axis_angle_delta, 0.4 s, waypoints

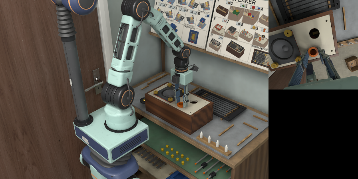R 410 -13 143, 0 0 -100, 1 -100 0, 39. Base. Camera -675 -999 1090, 54 67 -51, 75 -65 -7

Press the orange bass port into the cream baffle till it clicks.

position: 0.0 0.0 0.6; gripper: 5.4
base: 0.0 0.0 0.0
